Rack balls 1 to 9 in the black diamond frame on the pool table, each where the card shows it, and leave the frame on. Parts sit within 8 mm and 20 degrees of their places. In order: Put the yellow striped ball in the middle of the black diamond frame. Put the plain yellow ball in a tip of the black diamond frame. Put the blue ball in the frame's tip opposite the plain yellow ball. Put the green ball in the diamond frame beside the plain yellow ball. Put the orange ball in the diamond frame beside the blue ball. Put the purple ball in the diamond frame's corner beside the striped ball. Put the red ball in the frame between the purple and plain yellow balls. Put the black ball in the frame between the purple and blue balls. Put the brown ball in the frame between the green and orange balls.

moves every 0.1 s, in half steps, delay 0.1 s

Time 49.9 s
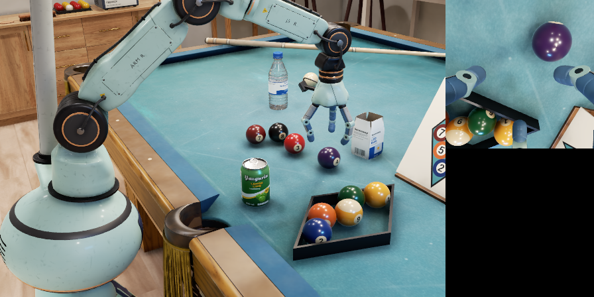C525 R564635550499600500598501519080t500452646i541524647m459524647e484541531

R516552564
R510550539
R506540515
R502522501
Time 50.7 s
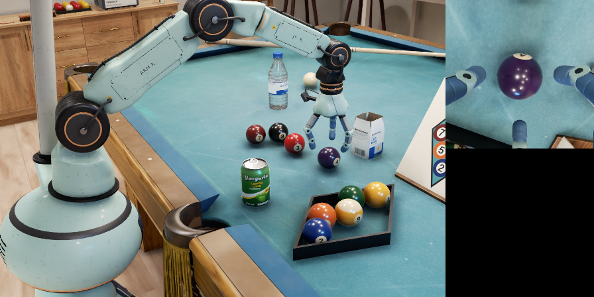C525 R567647563500600500598500519080t500452646i541524647m459524647e490552539

R500518500
R500532498t500505500i496497500m504498500
R500538498t500505500i495497500m504497500
R500534500t500505500i495497500m504497500
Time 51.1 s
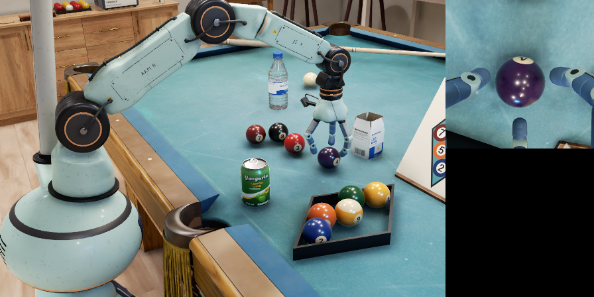C525 R567652563500600500598500519070t500457647i537521647m462522647e491553539

R500526500t500505500i495497500m504497500
R500516500t500505500i495497500m505498500
R500508500t500501500i499500500m505498500
Ri498499500m501500500
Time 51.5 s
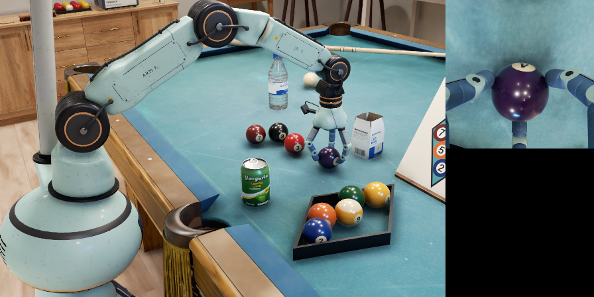C525 R567656563500600500598500519061t500462647i534519647m467519647e493555539

Rt500508498i489494497m509495497
Rt500516496i480489493m518489494
R500502500t500520494i474486490m524486491
R500490500i475486490
R500474498m523487491
